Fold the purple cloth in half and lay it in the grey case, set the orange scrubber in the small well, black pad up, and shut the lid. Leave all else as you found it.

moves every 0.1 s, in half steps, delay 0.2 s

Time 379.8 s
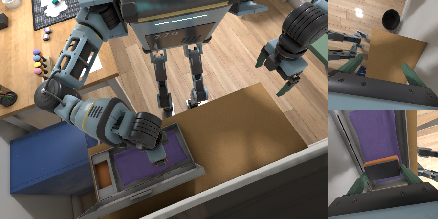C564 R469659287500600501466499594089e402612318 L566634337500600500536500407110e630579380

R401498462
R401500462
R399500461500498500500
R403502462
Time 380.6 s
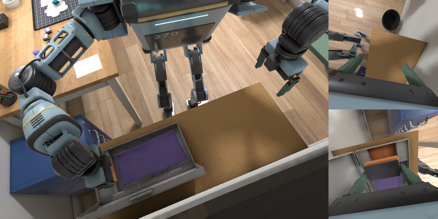C564 R427660271500600501464499593089e380609330 L566634337500600500536500407110e630579380

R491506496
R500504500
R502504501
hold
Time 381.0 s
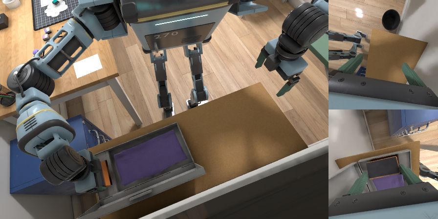C564 R421661269500600500464500593089e378609332 L566634337500600500536500407110e630579380

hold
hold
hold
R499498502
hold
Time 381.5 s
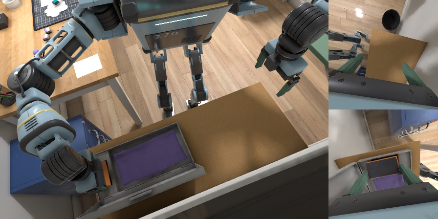C564 R422662269500600500464500593089e378610332 L566634337500600500536500407110e630579380

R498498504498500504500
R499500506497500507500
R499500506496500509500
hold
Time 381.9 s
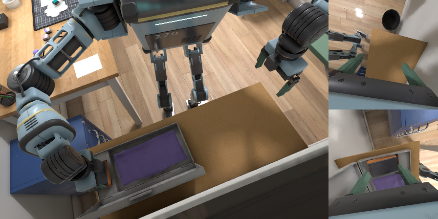C564 R421662269499600500464500593080e378610332 L566634337500600500536500407110e630579380

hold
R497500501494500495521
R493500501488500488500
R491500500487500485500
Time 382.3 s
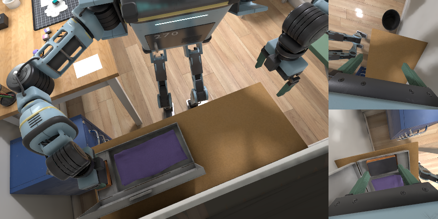C564 R421661270495600498464500593080e378609332 L567634337500600500536500407110e630579380

R494502499486500487500
R496510498491500491500
R499520497
R502524496
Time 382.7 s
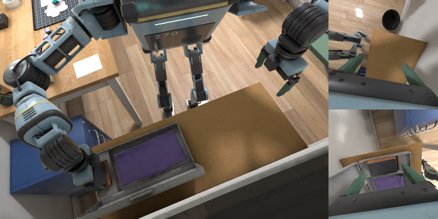C564 R420662270504599488464512593101e372610338 L566634337500600500536500407110e630579380

R503524497
R501518498
R501512498
hold
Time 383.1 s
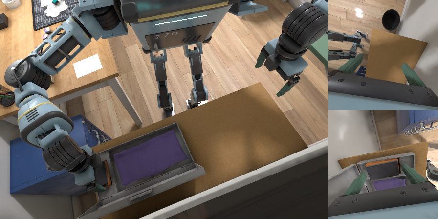C564 R420666269505599487464514592101e371612339 L567634337500600500536500407110e630579380

hold
R498500499500500500479
hold
hold
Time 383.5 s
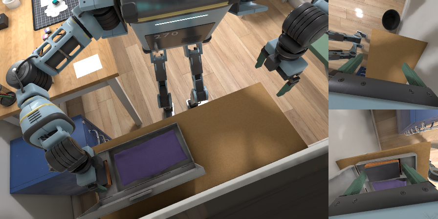C564 R420668269505599487464514592101e372613338 L567634337500600500536500407110e630579380

hold
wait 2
R499498502
R500498504
R500496504500498500500
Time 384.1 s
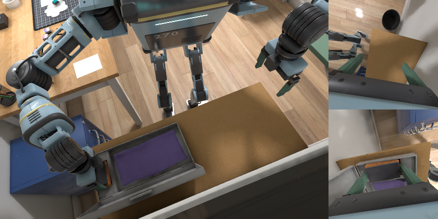C564 R420668269505599487464514592089e372613339 L566634337500600500536500407110e630579380

R500498504502498501500
R498500504504498502500
R501504503509500504500
R502504501513500506500
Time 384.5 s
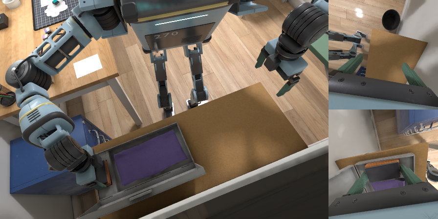C564 R420667270505599488463513592089e371612339 L566634337500600500536500407110e630579380

R501506498513500506500
R499506497511500505500
R500506500507500503500
R500504500505500502500
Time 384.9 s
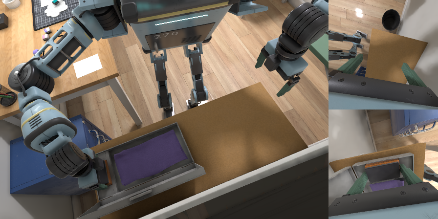C564 R420669270501600497463504593089e374613336 L567634337500600500536500407110e630579380

hold
hold
hold
R502500501500500500513
